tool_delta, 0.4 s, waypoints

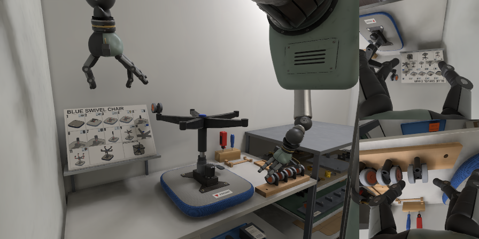R 510 462 982, -17 93 33, -89 0 -46, 60, tips 0 -40 145, 23 103 129, 0 38 146, -23 102 129. L -211 -13 604, -8 93 36, -97 2 -25, 86, tips 0 52 145, 23 -103 129, 0 -51 147, -23 -103 129. Base. Camera 568, 0 17 99, 100 2 0

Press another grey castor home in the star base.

R514499527499501500501t500499500i500499500m500501500r500500500 L500500500500502500499t500500500i500500500m500500500r500500500 B500500500
